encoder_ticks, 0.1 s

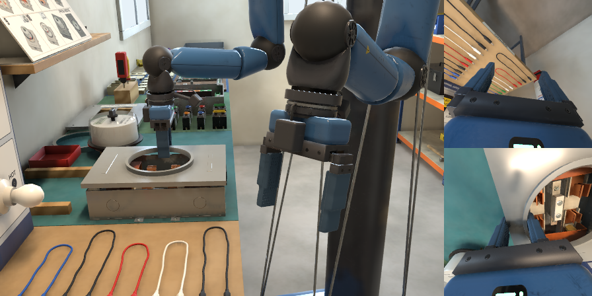R joints 9 -11 109 -1 -98 31, 365 -266 91, 0 -2 -100, 65 76 -1, 40. L joints 11 10 106 0 -101 -11, 526 305 202, 24 5 -97, -1 100 5, 94. Torso joints 845. Base. Camera 918 635 475, -60 -72 -35, -76 64 -3
2154,1926,3287,2037,932,2400,40,2177,2156,3251,2047,899,1919,94,845,0,0,2048

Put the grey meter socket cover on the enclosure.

2161,1922,3290,2047,937,2394,30,2178,2156,3251,2048,899,1919,94,845,0,0,2048
